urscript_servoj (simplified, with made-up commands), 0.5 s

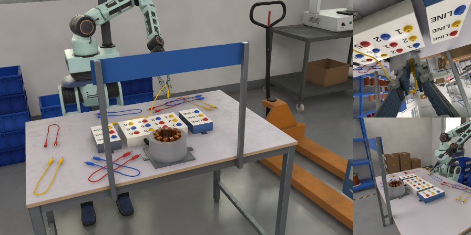R joints -106 67 -59 123 -40 -3 123, 459 304 963, 77 -7 -64, 9 100 0, 11. Torso joints 450. Base. Camera 1983 -203 1546, -86 31 -41, 35 94 -3
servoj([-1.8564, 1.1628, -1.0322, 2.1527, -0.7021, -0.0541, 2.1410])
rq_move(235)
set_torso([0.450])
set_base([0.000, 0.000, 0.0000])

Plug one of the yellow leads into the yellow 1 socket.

servoj([-1.8576, 1.1654, -1.0316, 2.1564, -0.6986, -0.0571, 2.1402])
rq_move(255)
